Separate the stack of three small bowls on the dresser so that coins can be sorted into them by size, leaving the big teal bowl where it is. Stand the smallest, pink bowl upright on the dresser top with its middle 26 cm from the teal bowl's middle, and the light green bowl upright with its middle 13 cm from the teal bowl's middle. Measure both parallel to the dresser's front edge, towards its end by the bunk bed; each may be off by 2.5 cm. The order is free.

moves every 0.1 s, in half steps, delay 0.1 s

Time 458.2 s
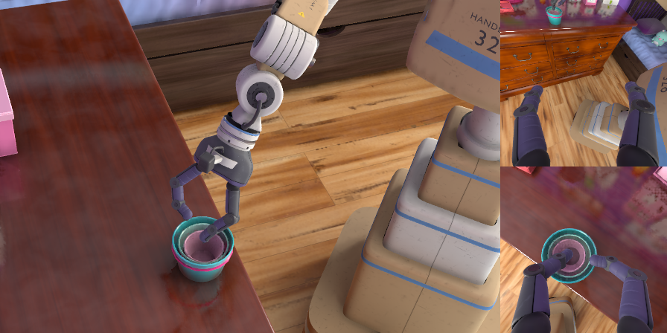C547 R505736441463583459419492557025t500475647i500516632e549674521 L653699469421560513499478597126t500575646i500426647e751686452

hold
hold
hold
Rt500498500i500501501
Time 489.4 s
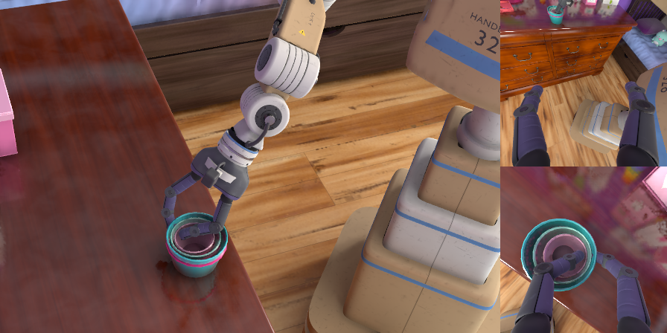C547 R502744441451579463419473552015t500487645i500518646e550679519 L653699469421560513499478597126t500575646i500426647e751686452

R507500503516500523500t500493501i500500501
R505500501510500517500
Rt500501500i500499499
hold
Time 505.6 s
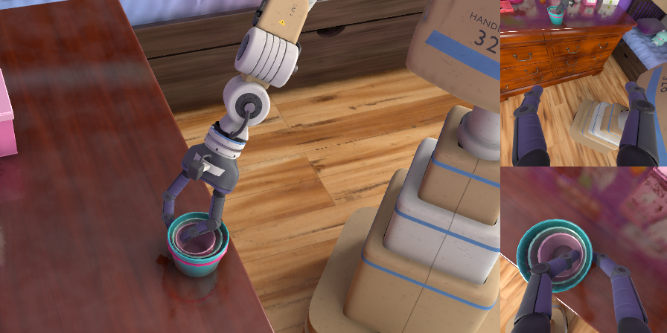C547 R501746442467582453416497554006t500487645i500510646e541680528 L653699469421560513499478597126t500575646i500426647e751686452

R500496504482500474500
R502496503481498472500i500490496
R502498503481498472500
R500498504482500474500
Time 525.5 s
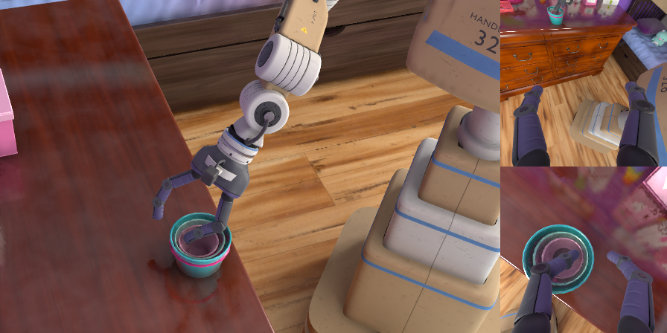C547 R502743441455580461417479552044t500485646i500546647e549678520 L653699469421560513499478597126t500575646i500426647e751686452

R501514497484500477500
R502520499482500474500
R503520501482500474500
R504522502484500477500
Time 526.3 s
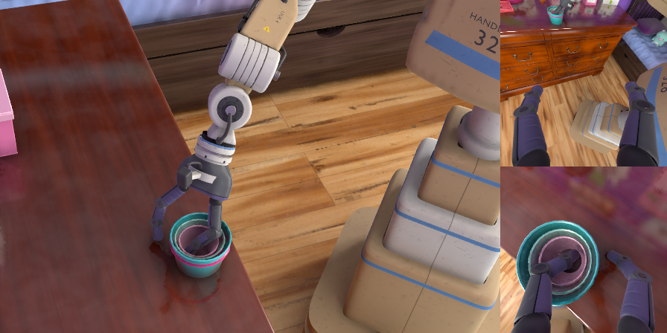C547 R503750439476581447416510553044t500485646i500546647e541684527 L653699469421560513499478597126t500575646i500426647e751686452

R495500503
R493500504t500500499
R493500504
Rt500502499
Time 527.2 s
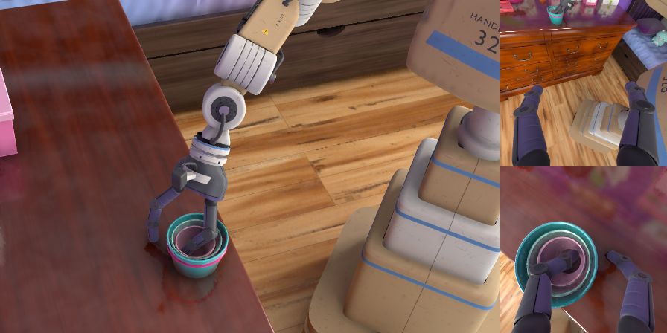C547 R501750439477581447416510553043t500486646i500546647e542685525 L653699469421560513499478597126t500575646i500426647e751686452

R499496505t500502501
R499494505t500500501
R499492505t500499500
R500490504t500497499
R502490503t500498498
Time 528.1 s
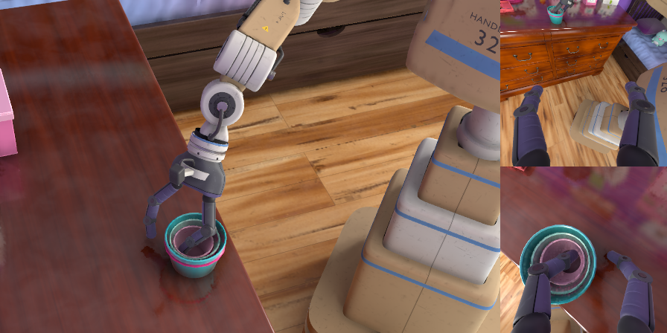C547 R500748439476581447416510553046t500484645i500546647e543683525 L653699469421560513499478597126t500575646i500426647e751686452

Rt500501501
R504496502
hold
hold
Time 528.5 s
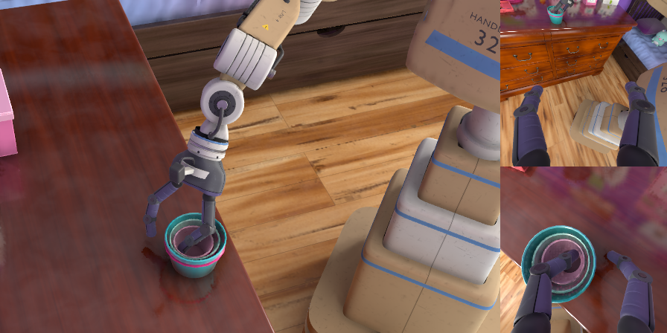C547 R500748439476581447416510553045t500485646i500546647e543683525 L653699469421560513499478597126t500575646i500426647e751686452

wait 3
R505496504
hold
hold
R509492507502500503500
R513480506504500507500
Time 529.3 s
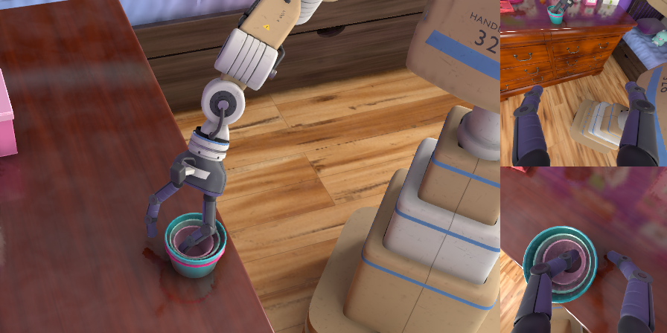C547 R500748439476582447416509553045t500485646i500546647e543683525 L653699469421560513499478597126t500575646i500426647e751686452

R515458505506500510500
R515438505508500514500
R517422506
R519426508
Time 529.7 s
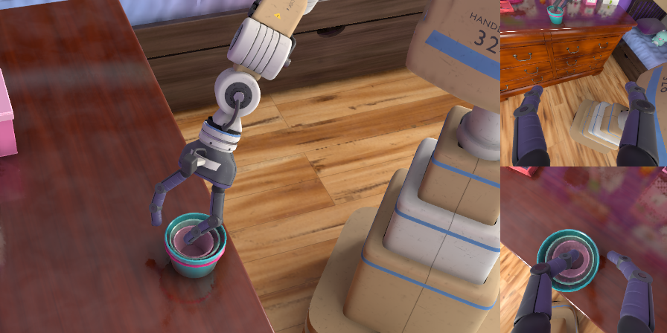C547 R503737439469581451415500553045t500485646i500546647e545675525 L653699469421560513499478597126t500575646i500426647e751686452

R513454506
hold
R503498505
hold
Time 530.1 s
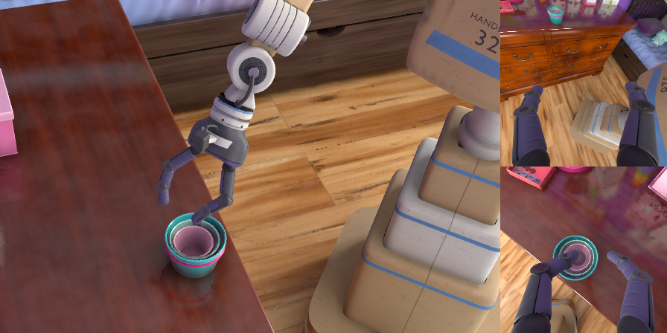C547 R505730439469582451415500553045t500485646i500546647e546671525 L653699469421560513499478597126t500575646i500426647e751686452

hold
Rt500507499i500503500
Rt500512495
Rt500512494i500503500
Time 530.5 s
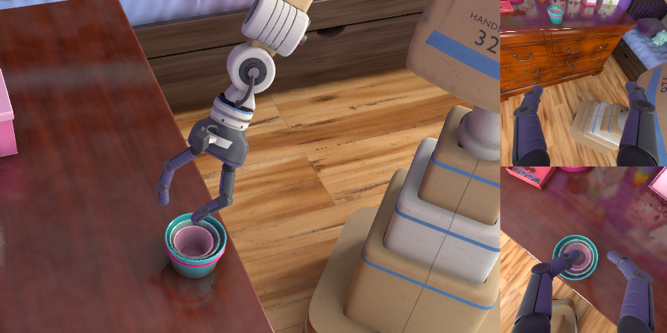C547 R505730439469582451415500553040t500491645i500548647e545671525 L653699469421560513499478597126t500575646i500426647e751686452

Rt500512494
Rt500510495
Rt500508496
Rt500508496
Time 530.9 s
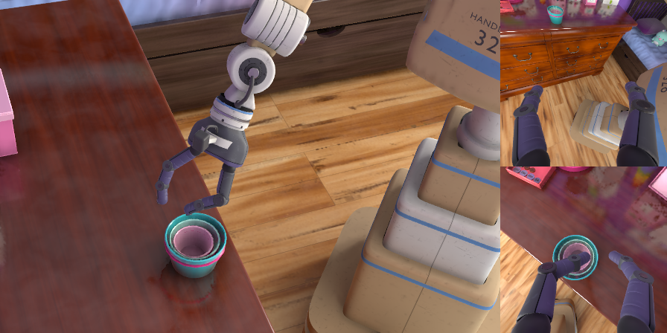C547 R505730439469582451415500553028t500505637i500549647e546671525 L653699469421560513499478597126t500575646i500426647e751686452

hold
hold
hold
Rt500501498
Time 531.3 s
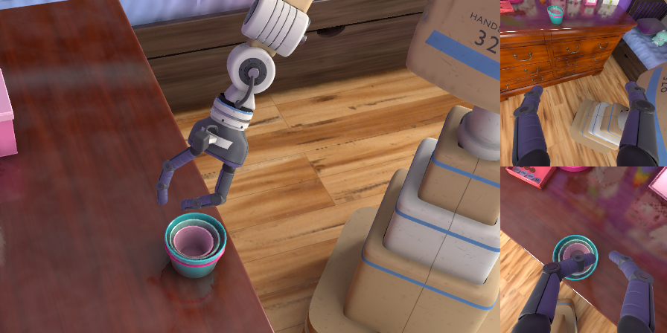C547 R505730439469582451415500553022t500510635i500549647e546671525 L653699469421560513499478597126t500575646i500426647e751686452

Rt500499500
Rt500490506i500495500
Rt500479512
R502496503t500482510
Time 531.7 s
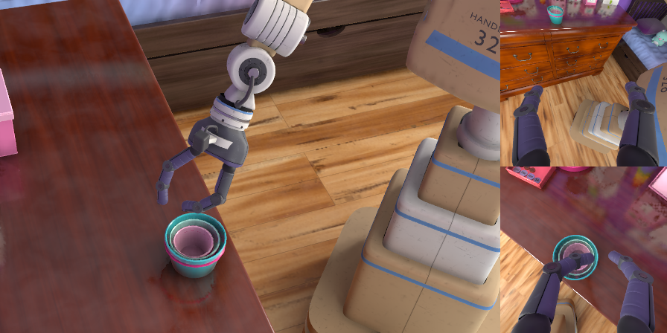C547 R505730439469582451415500553029t500500641i500546647e546671525 L653699469421560513499478597126t500575646i500426647e751686452

Ri500495500
Ri500495500
Ri500495500
Ri500495500
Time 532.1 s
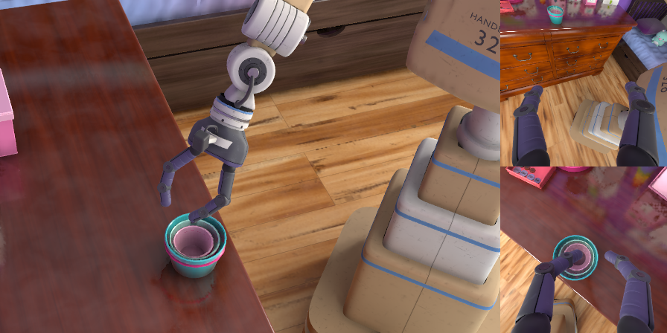C547 R505729439469582451415500553034t500490646i500541647e546671525 L653699469421560513499478597126t500575646i500426647e751686452

Ri500495500
Ri500495500
Ri500495500
Ri500495500
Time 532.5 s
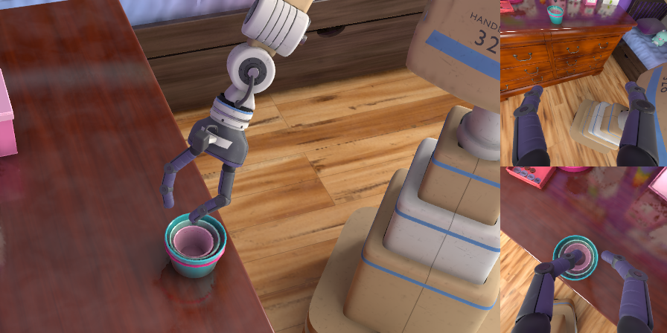C547 R505729439469582451415500553029t500490646i500535647e546671525 L653699469421560513499478597126t500575646i500426647e751686452

Ri500495500
Ri500495500
Ri500495500
Ri500495500
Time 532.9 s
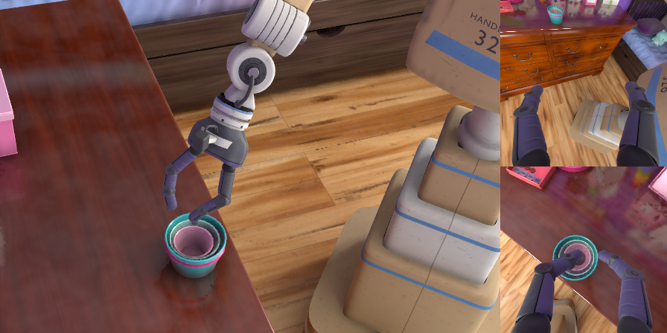C547 R505729439469582451415500553023t500490646i500529647e546671525 L653699469421560513499478597126t500575646i500426647e751686452

Ri500495500
Ri500495500
Ri500495500
Ri500495500
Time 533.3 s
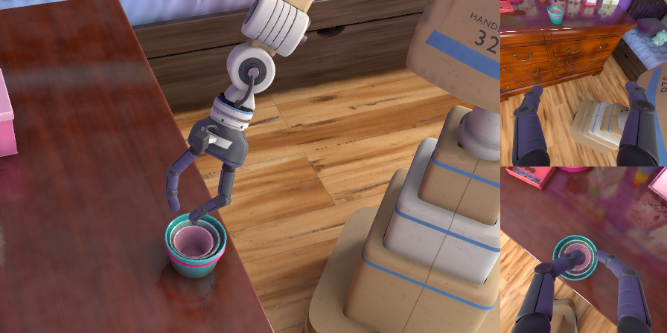C547 R505729439469582451415500553017t500490646i500524647e546671525 L653699469421560513499478597126t500575646i500426647e751686452

Ri500495500
Ri500495500
Ri500495500
Ri500495500
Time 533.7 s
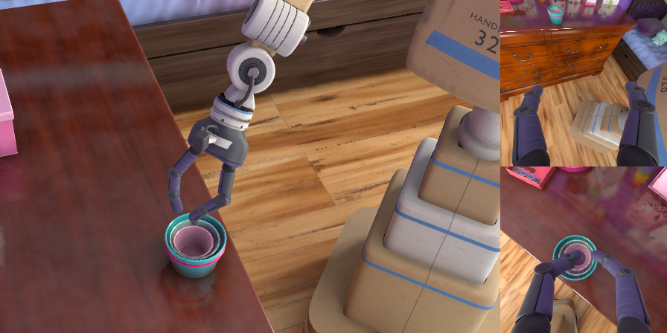C547 R505729439469582451415500553011t500490646i500518647e546671525 L653699469421560513499478597126t500575646i500426647e751686452

Ri500494500
Ri500494500
Ri500497500
Rt500504499i500495498
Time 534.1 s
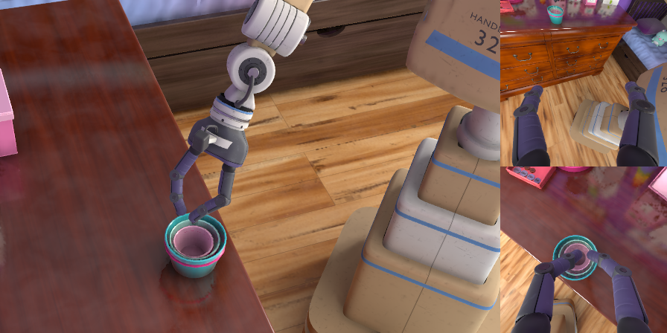C547 R505729439469582451415500553002t500492646i500510646e546671525 L653699469421560513499478597126t500575646i500426647e751686452

Rt500499500i500498500
Rt500499500
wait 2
Rt500512494i500507499
Ri500510501
Rt500512494i500511502
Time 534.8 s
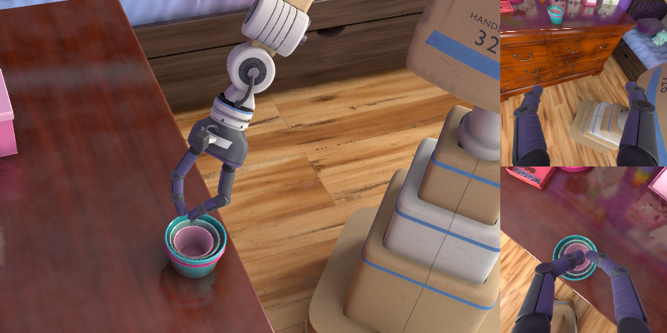C547 R505729439469582451415500553000t500499642i500515646e546671525 L653699469421560513499478597126t500575646i500426647e751686452

Rt500511493i500512502
Rt500511492i500511501
Rt500510492i500511500
Ri500511500
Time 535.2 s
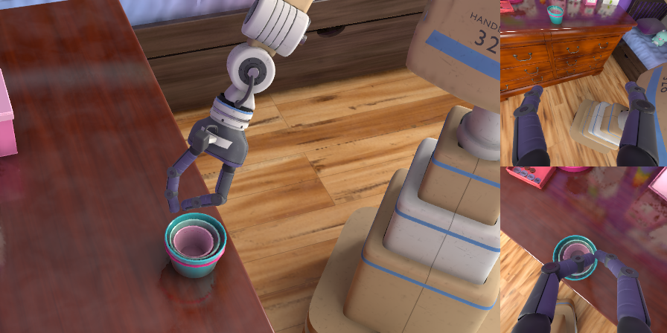C547 R505729439469582451415500553000t500512633i500528648e546671525 L653699469421560513499478597126t500575646i500426647e751686452

Rt500503497i500511500
Rt500502496i500511499
Rt500498500i500511499
Rt500497501i500511499
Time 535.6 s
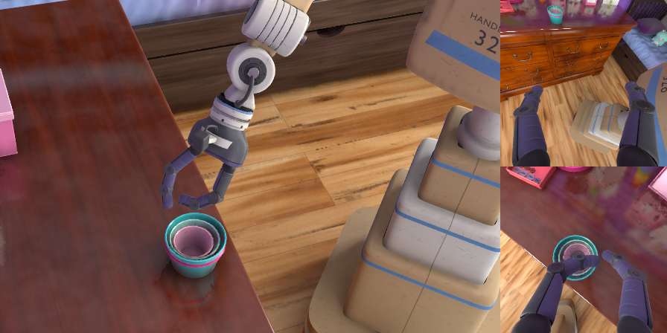C547 R505729439469582451415500553009t500515629i500541648e546671525 L653699469421560513499478597126t500575646i500426647e751686452

Rt500497501i500508499
Rt500495506i500496499
R502492503t500483516i500497499
R502488503i500496500
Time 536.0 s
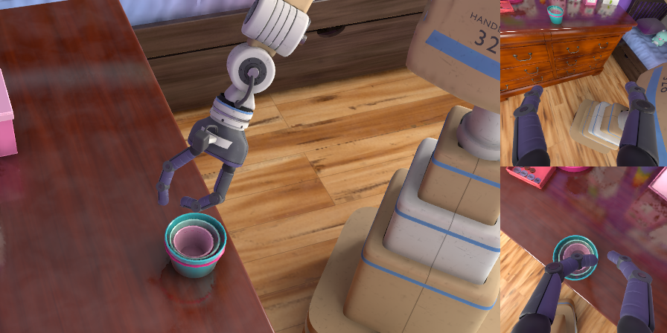C547 R505729439469582451415500553020t500507637i500543647e546671525 L653699469421560513499478597126t500575646i500426647e751686452

R503490505i500495500
R503494505t500476507
Rt500438501i500495500
Rt500448498i500495500
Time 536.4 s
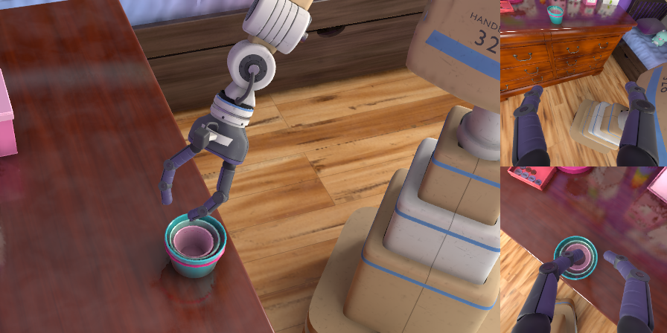C547 R505728439469582451415500553051t500472652i500539647e546671525 L653699469421560513499478597126t500575646i500426647e751686452

Rt500480495i500495500
Rt500503497i500495500
Rt500509499i500495500
Rt500507500i500495500
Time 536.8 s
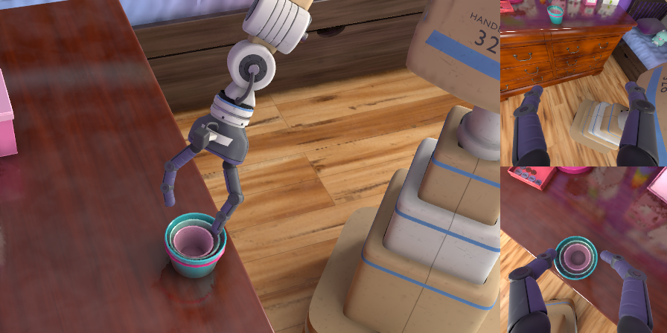C547 R505728439469582451415500553066t500451646i500533647e546671525 L653699469421560513499478597126t500575646i500426647e751686452

Rt500506500i500495500
R502500503t500505500i500494500
R502506503t500504500i500494500
R503508505t500505500i500494500
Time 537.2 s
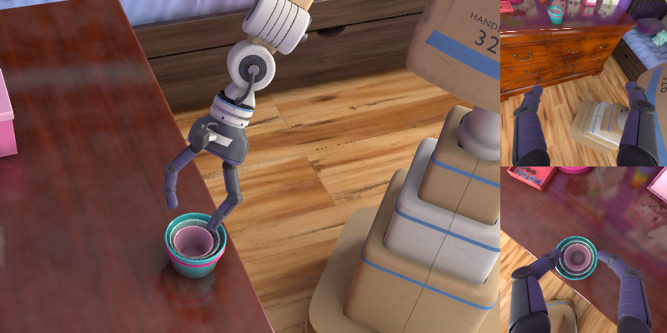C547 R505729439469582451415500553053t500458646i500527647e546671525 L653699469421560513499478597126t500575646i500426647e751686452

Rt500505500i500494500
Rt500505500i500494500
Rt500505500i500494500
Rt500505500i500494500
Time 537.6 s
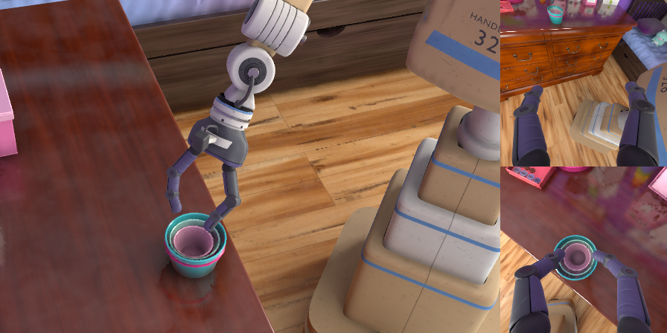C547 R505729439469582451415500553040t500464646i500520647e546671525 L653699469421560513499478597126t500575646i500426647e751686452

Rt500506500i500494500
Rt500506500i500494500
Rt500506500i500494500
Rt500506500i500494500
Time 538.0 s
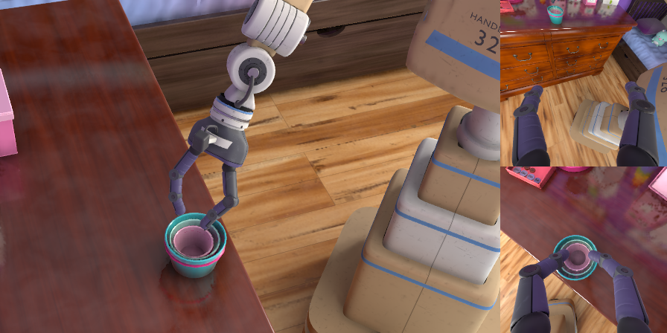C547 R505729439469582451415500553026t500471646i500513647e546671525 L653699469421560513499478597126t500575646i500426647e751686452

Rt500506500i500494500
R502492503t500506500i500494500
R502486503t500506500i500494500
Rt500506499
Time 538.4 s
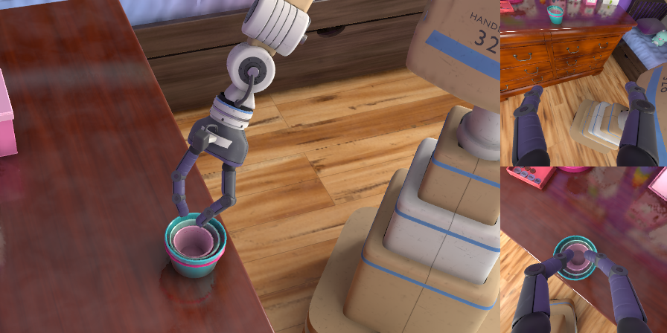C547 R505728439469582451415500553012t500479646i500507647e546671525 L653699469421560513499478597126t500575646i500426647e751686452

Rt500506499
Rt500506500
hold
Rt500504500
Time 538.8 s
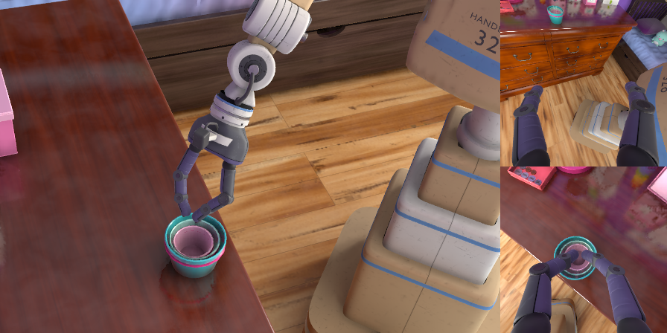C547 R505728439469582451415500553002t500486646i500504647e546671525 L653699469421560513499478597126t500575646i500426647e751686452

R503502505t500505500
R503506505t500505500
R502506503t500505500
Rt500506500
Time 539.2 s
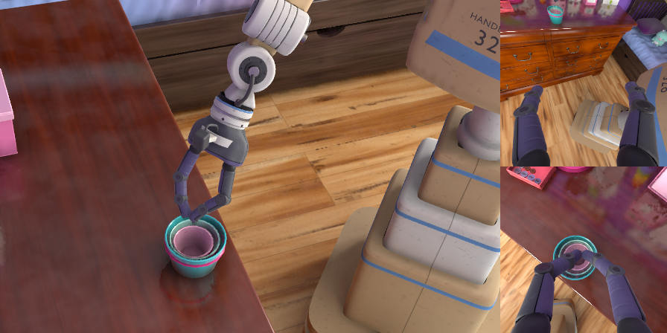C547 R505729439469582451415500553000t500490646i500505647e546671525 L653699469421560513499478597126t500575646i500426647e751686452

Rt500503498i500495497
Rt500503498
hold
Rt500507497i500505500
Rt500510495
Rt500510495i500507501
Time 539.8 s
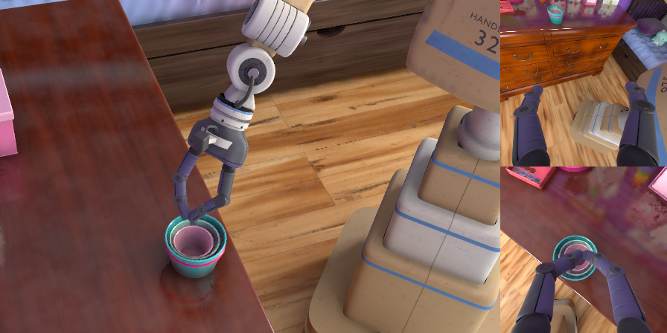C547 R505729439469582451415500553000t500494645i500508647e546671525 L653699469421560513499478597126t500575646i500426647e751686452

Rt500510495i500508501
Rt500509494i500508501
Rt500508494i500508500
Rt500506495i500508500
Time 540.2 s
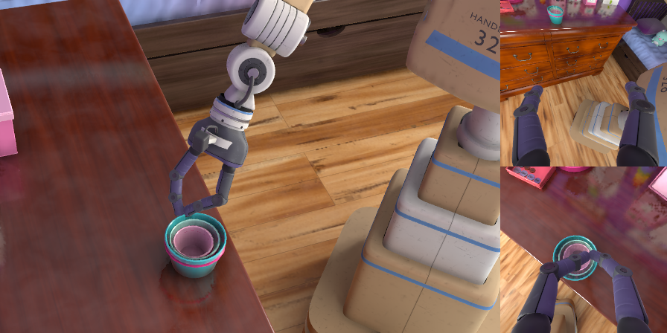C547 R505729439469582451415500553000t500505639i500518648e546671525 L653699469421560513499478597126t500575646i500426647e751686452

Ri500509501
Rt500502498i500509501
Ri500509501
Ri500508500
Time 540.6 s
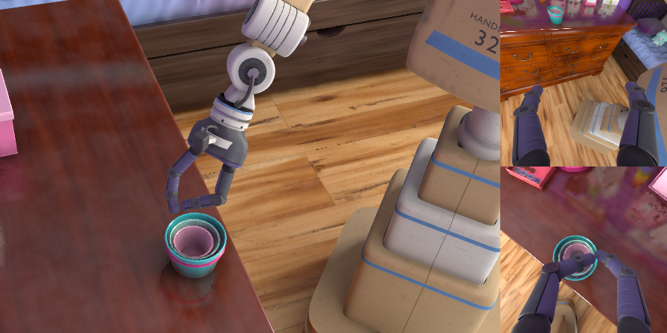C547 R505729439469582451415500553001t500510635i500528649e546671525 L653699469421560513499478597126t500575646i500426647e751686452

Rt500498500i500508499
Rt500497501i500508499
R505496504t500498500i500510499
R518496494496504489500i500511499
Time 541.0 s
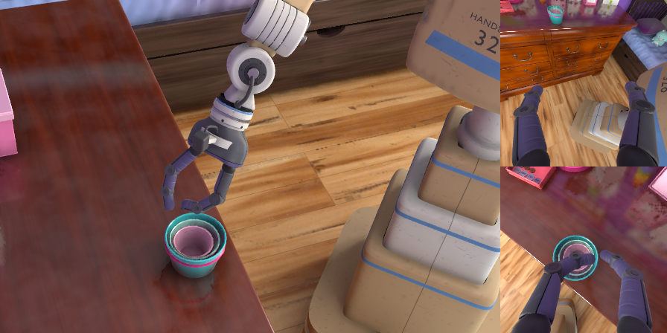C547 R505729439469582451415500553013t500508635i500537649e546671525 L653699469421560513499478597126t500575646i500426647e751686452

R531498482487508475500i500511499
R538498475484510470500t500501499i500509499
R538496475484510470500
R540498476484508470500t500501498i500503499
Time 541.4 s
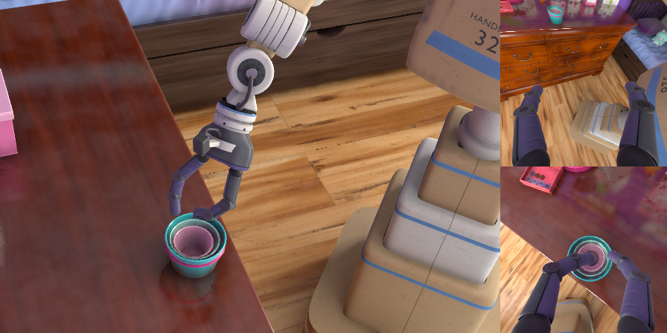C547 R511729434481582446421520557024t500508634i500549647e548673522 L653699469421560513499478597126t500575646i500426647e751686452

R540498476483508468500t500501498
R540498476483510468500t500501498
R540500476484508470500t500502498
R525498487489506481500t500502498
